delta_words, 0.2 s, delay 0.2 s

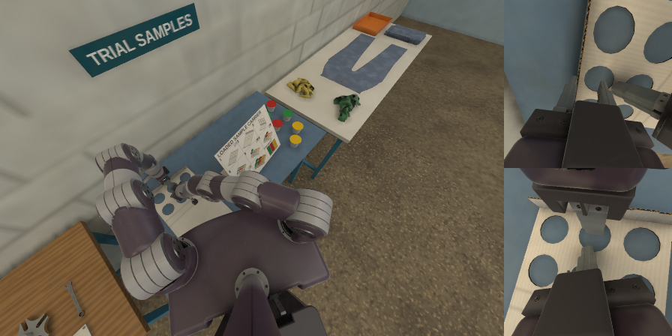R -432 898 337, -62 75 26, 38 0 92, 0. L -480 876 386, -2 100 1, 74 3 -67, 41. Base. Camera 919, 0 88 48, 100 0 0

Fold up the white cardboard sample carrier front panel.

R right 1 down 10 away 1 tipright 1 L right 13 down 17 near 13 tipnear 1 tipright 1 close 7 B500500500
